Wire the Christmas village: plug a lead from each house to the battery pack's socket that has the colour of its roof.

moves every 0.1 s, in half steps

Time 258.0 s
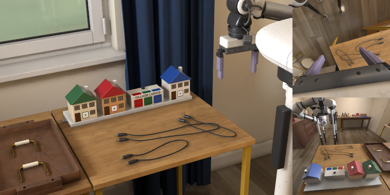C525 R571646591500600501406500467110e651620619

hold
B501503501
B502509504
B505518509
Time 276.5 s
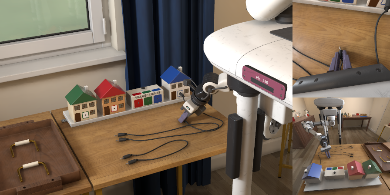C525 R531721660455582535562500578011e640656606

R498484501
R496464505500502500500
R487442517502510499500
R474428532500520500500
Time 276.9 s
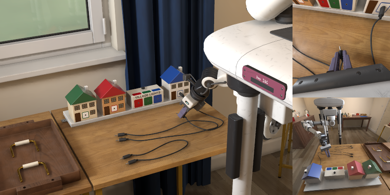C525 R530714662457582537564500576012e638653607

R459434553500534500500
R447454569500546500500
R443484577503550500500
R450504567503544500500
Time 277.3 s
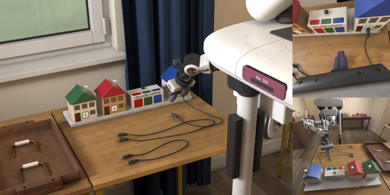C525 R521704673467582546582500558000e623647617

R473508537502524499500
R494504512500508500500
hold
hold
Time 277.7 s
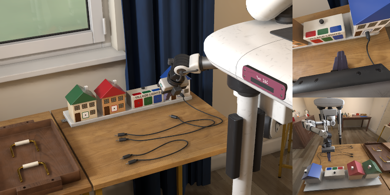C525 R517705680475582551590500544000e616648621

hold
R508500491500496500532
R519498479500490500500
R531498462500478500500
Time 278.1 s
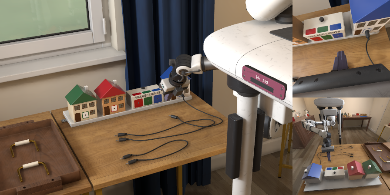C525 R518705678473582551588500547000e619648619

R540502450500464500500
R544512445500458500500
R539526449500456500500
R525540464500464500500
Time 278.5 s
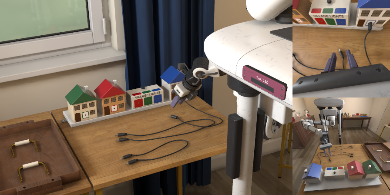C525 R527708667460582541571500570032e634650610

R513544480498476501500
R503538490498488501500
R499524498
R498512501
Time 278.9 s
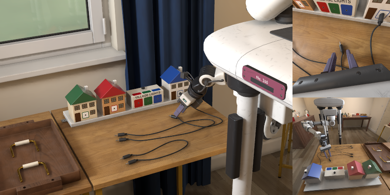C525 R529715664455582536563500578032e637655608

hold
hold
R500500500
R498500501
R494502505500498500500
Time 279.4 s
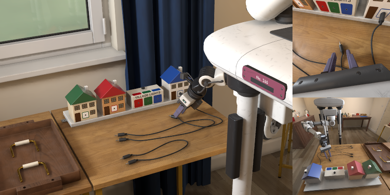C525 R528716665455582536563500578032e637655608

R488504511500496500500
R484512515500494500500
R480516517502492499500
R485518514
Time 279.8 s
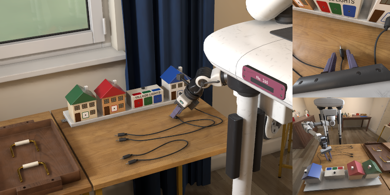C525 R525718667454582534559500580032e633657611

R492518509500498500500
R496516505
R498512501
hold
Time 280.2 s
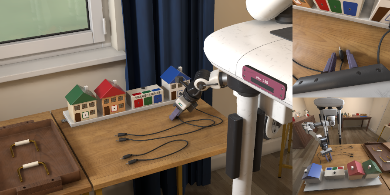C525 R524721669454582534559500581032e632659612

R500502500
hold
R500502500499500498468
hold
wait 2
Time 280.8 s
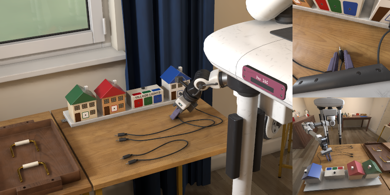C525 R524721669454582534559500581012e632658612

hold
hold
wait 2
R498488501
R497470502498500501500
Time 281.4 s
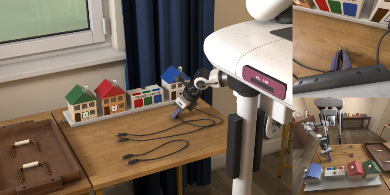C525 R524720669454582534559500581011e632658612

R493446508498506501500
R489430516500516500500
R478432531502532499500
R469448543500548500500
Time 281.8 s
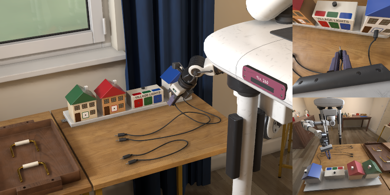C525 R520706673460582541572500570011e628650614

R465480551500556500500
R466508552502554499500
R473530545502538499500
R479538533502522499500
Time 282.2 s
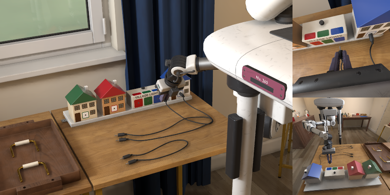C525 R514708684476582552591500542011e613648622

R488534521500510500500
R494522512
R499512506
hold
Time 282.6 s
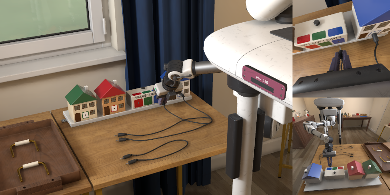C525 R512713686477582552592500540011e609652624

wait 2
R498498501
R496498505
R494498509
R493498510501500502500
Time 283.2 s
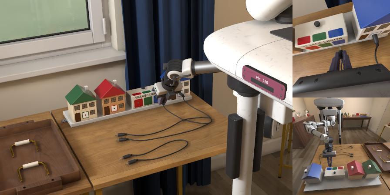C525 R512712687477582552592500540011e609652624

R494498509
R496498511
R496500511
R496500511e488496504
